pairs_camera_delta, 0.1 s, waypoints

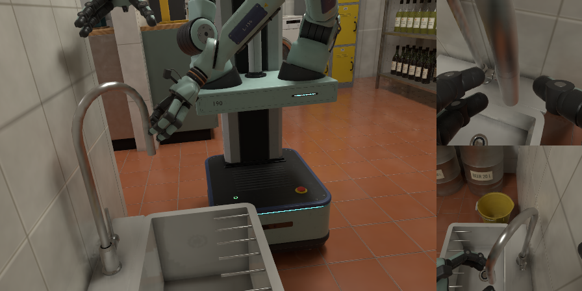R -266 -321 831, 8 83 -55, -100 9 -1, 152, tips 0 -92 177, 15 90 178, -15 90 178. L -184 -50 916, -63 77 -4, -45 -32 84, 49, tips 0 37 177, 15 -35 178, -15 -35 178. Camera 957, -8 -92 -39

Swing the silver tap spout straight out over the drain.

R: position x=+0 y=+0 z=+0 | L: position x=-4 y=+10 z=+2 rotation rx=+0.0 ry=+0.2 rz=+0.2 grip=-13 thumb thumb_x=+0 thumb_y=-8 thumb_z=+0 index index_x=+0 index_y=+8 index_z=+0 middle middle_x=+0 middle_y=+8 middle_z=+0
